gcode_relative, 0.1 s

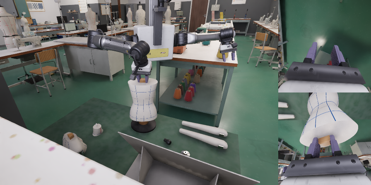R 548 -225 319, -29 15 -95, -46 -89 0, 32. L 403 422 334, 25 13 -96, -44 -86 -24, 43. Base. Camera 1317 -409 647, -87 18 -46, 22 98 -3

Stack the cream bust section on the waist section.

T1 G91 G1 X-0.1 Y0.1 Z-0.6 A0.0 B0.0 C0.0 S51.9
